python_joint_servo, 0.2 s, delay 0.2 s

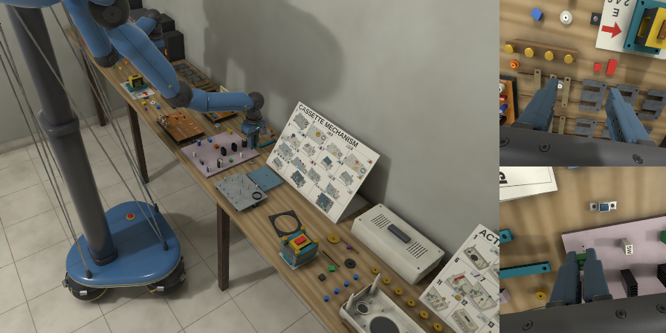R joints 11 24 56 0 -79 -102, 559 -308 43, 0 0 -100, -100 -2 0, 11. L joints 23 8 103 0 -111 -23, 446 369 180, 0 0 -100, 0 100 0, 60. Torso joints 845. Base. Camera -253 -1360 1068, 46 60 -65, 82 -58 4
right.servo_j([0.190, 0.417, 0.973, 0.000, -1.384, -1.777])
right.gripper.move(0.011)
left.servo_j([0.397, 0.142, 1.801, -0.001, -1.946, -0.401])
left.gripper.move(0.060)
torso.move(0.845)
base.move(0.000, 0.000, 0.000)

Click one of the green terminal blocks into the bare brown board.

right.servo_j([0.114, 0.284, 1.244, 0.000, -1.526, -1.701])
right.gripper.move(0.000)
left.servo_j([0.399, 0.141, 1.802, -0.001, -1.946, -0.402])
